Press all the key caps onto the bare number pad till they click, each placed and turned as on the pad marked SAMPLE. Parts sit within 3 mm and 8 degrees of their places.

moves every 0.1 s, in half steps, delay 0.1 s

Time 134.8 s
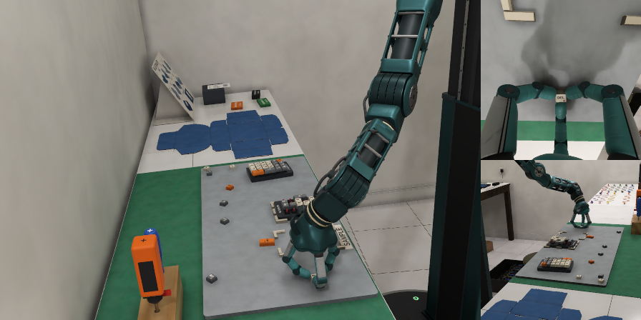C523 R528662457500600500592500460017t500483637i515509637m487508636e579575498

R501490504500512500500
R502480511499528502500
R503472527499550502500
R508470543497568501500
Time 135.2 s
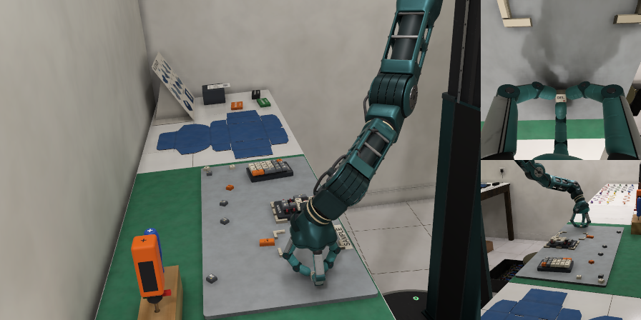C523 R528660458500600500588500452016t500483637i515509637m487508636e579576499

R511470559491584501500
R513474566484594503500t500505496i493495495m504497497
R512480568477600505500i493495495m505497497
R513486566471600505500t500506496i492494494
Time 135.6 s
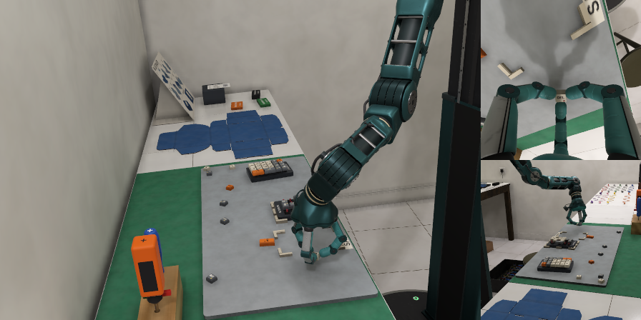C523 R530654469496600494548497413017t500483637i515509637m487508636e581581507

R512490562466598507500i492494495
R510492556463596508500i492494495
R507494553461594508500i492494494m505496496
R508494551462594506500i493494494
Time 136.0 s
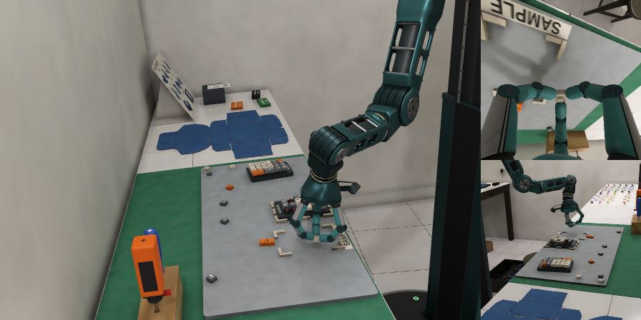C523 R532651481481596478482474405016t500483636i515509637m487508636e588589522

R510494550466596501500i493494494
R511494548468598495500i493494494
R511496548472598488500i493494494
R511496548474598483500i493494494
